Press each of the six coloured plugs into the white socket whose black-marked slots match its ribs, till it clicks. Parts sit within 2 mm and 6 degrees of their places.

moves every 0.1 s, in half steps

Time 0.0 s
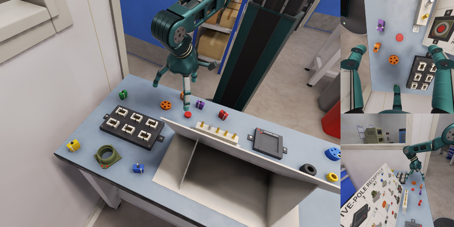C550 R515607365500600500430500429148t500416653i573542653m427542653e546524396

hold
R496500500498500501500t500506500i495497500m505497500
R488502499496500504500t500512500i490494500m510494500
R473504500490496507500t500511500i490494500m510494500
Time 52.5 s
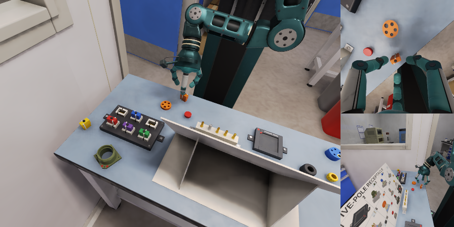C550 R523619383501600500518500598048t500468653i528516652m472516653e587556377

R508520503501500502500
R504510503
hold
R500500500
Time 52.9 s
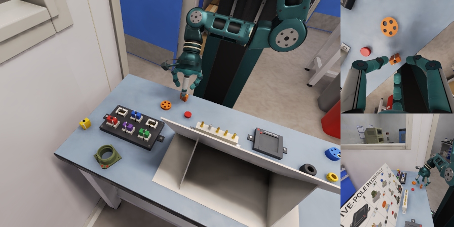C550 R524621384500600501518499598048t500468653i528516652m472516653e588556376

hold
hold
hold
R499510498t500506500i496498500m505497500
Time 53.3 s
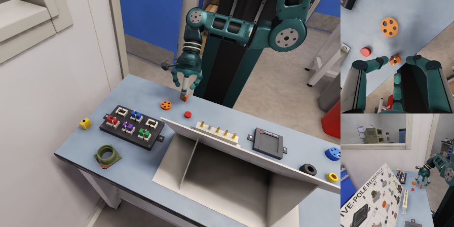C550 R524621384500600501518499598048t500468653i528516652m472516653e588556376

R499520498500498500500t500511500i491495500m510494500
R499530498t500512500i490494500m511494500
R499532498t500512500i490494500m511494500
R500526500t500505500i490494500m505497500
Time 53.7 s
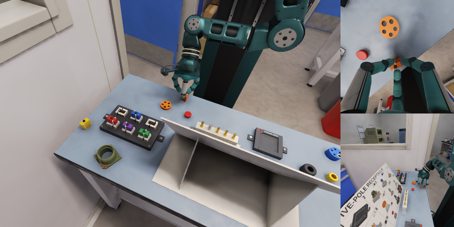C550 R523627383500600501517499599021t500482653i517510652m484509653e587556377

R500516500t500505500i496498500m505497500
R500508500t500501500i496498500m501499500
Rt500508497i493496496m510494495
Rt500514492i484491490m518489489
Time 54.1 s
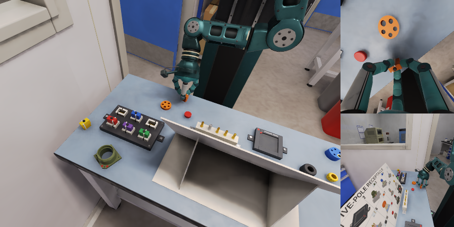C550 R523629383500600501517499599017t500483653i514508653m485509653e586556377

R500504500t500518490i480488486m523487485
hold
R500502500t500518490
Rt500518491m522487486
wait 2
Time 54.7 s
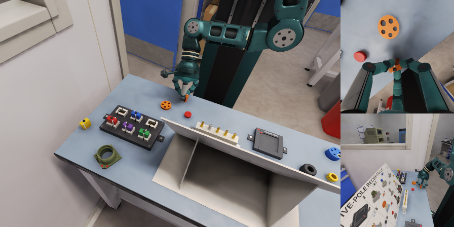C550 R523629383500600501517499599014t500484652i513507651m486508652e586556377

R498488496
R494472492501496502500
R481446476500488504500t500515492i484490490m519488488
R468428458499480507500m518488488
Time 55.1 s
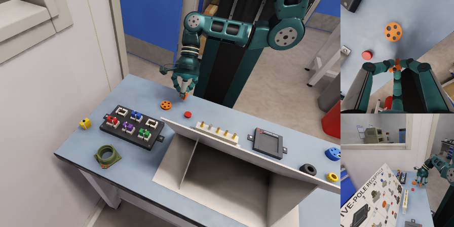C550 R521621380498600501511499599014t500484652i513507651m486508652e587556379

R451424439497472513500t500516492m518488488
R438430426495468516500t500517491i482489489m520487487
R427444414495470516500t500518490i481489487m521486485
R423462407493472513500m521486485
